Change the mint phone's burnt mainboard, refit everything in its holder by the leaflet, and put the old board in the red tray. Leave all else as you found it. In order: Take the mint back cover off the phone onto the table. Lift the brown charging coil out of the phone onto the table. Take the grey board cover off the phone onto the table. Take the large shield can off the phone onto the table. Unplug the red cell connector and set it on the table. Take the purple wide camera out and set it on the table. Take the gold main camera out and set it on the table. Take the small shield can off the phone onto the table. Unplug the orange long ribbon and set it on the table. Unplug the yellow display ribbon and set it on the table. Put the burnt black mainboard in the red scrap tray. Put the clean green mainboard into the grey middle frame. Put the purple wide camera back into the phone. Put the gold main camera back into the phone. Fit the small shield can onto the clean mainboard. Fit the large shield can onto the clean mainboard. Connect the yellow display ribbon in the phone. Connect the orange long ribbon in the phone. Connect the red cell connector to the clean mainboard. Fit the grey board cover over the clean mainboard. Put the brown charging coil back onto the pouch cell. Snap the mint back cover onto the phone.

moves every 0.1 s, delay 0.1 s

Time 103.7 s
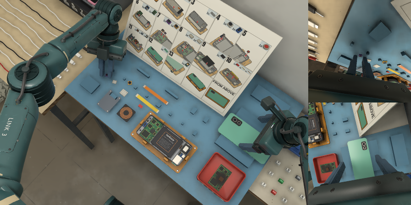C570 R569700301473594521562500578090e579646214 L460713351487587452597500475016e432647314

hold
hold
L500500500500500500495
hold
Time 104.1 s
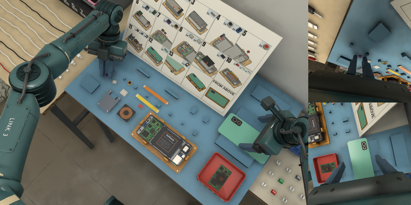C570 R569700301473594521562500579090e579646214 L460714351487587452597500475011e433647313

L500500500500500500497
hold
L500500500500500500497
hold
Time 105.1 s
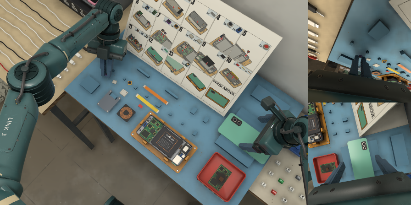C570 R569700301473594521562500579090e579646214 L460710351487587452597500475008e430645314

L515484484500507500500e490490502
L526490472500507500500
L532496465499507500500
L533499464499507500500
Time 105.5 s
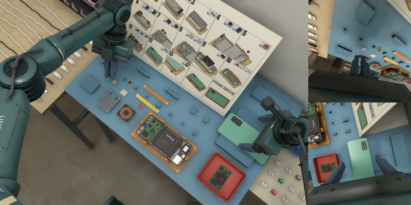C570 R569700300473594521562500579090e579646214 L468704343482587454594501465008e427643315

L534500464499507500500
L535500464500507500500
L534500464500507500500e517502499
L534500464499507500500e520501498
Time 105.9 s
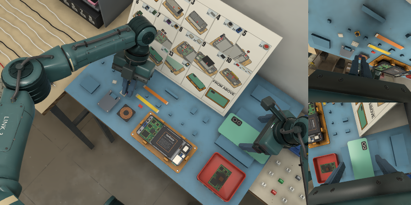C570 R569700300473594521562500579090e579646214 L483704328477587456589501455008e433645314

L533500465499507500500
L531501467500507500500
L526501471500507500500
L521500477500507500500
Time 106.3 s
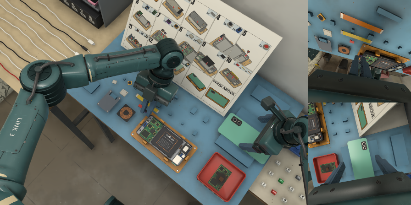C570 R569700301473594521562500579090e579646214 L495704315473586458585501447008e440646313

L514502486500507500500
L508504493499506499500
L503503497499504499500
hold
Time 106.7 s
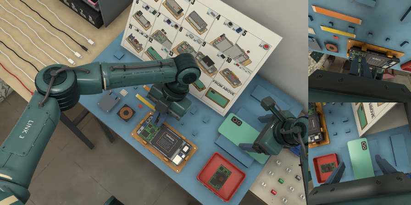C570 R569700300473594521562500579090e579646214 L502705308469586460579500438008e447647311

hold
hold
L499502500501499500500
L499504500
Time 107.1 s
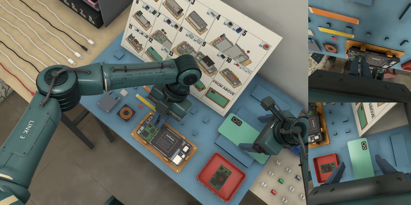C570 R569700301473594521562500579090e579646214 L502706308469587461578500438008e447647311

L499505500
L500505500
L500505500
L500505500
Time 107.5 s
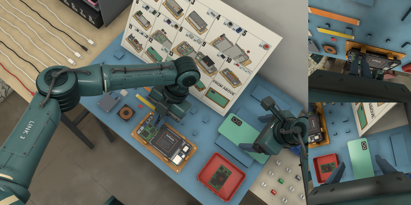C570 R569700300473594521562500579090e579646214 L502708308469587461579501438008e447648311

hold
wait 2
L500503500500500501503
hold
L500498500500500500500
